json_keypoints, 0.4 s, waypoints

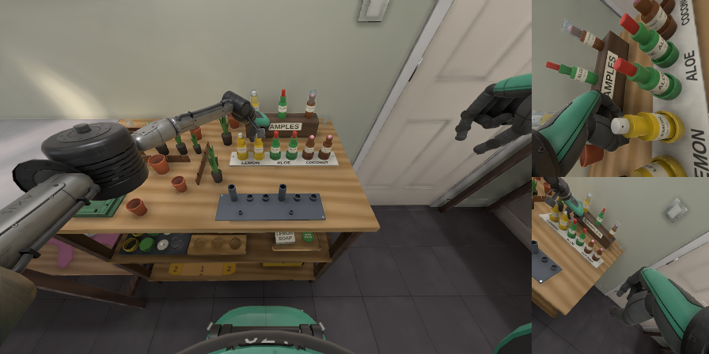R 391 -370 272, 0 0 -100, 98 18 0, 10, tips 15 29 125, 15 65 125, 6 43 74, -10 40 66, -21 39 59. L 718 36 40, 26 22 -94, -64 77 0, 16, tips 15 -25 124, 15 -68 125, 6 -44 74, -10 -40 66, -21 -39 59. Base. Head 0 42. Camera 132 0 465, 66 0 -75, 0 -100 0
{"right": {"points": [391.4, -370.0, 391.7, 376.3, -372.5, 271.7, 406.3, -367.2, 271.7], "thumb": [15.3, 28.5, 124.8], "index": [15.5, 64.5, 125.5], "middle": [6.0, 43.4, 74.1], "ring": [-9.6, 40.3, 65.7], "little": [-21.4, 39.4, 59.2]}, "left": {"points": [686.6, 9.4, 153.2, 706.6, 49.6, 40.5, 729.5, 21.9, 40.4], "thumb": [15.0, -25.1, 124.2], "index": [15.2, -68.4, 125.5], "middle": [6.2, -43.7, 74.0], "ring": [-9.6, -40.1, 65.9], "little": [-21.1, -38.8, 59.2]}, "base": [0.0, 0.0, 0.000], "head": [0.000, 0.733]}

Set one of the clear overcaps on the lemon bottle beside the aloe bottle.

{"right": {"points": [391.1, -369.9, 391.7, 376.1, -372.5, 271.8, 405.9, -367.1, 271.7], "thumb": [15.2, 28.8, 124.8], "index": [15.0, 63.9, 125.5], "middle": [5.7, 43.6, 73.7], "ring": [-10.4, 40.2, 65.8], "little": [-21.5, 39.7, 58.9]}, "left": {"points": [686.6, 8.4, 173.8, 710.5, 43.3, 61.1, 723.8, 28.4, 61.0], "thumb": [16.0, -33.1, 122.2], "index": [16.2, -58.4, 123.5], "middle": [6.7, -43.6, 70.6], "ring": [-9.6, -40.1, 62.9], "little": [-20.2, -38.8, 56.2]}}
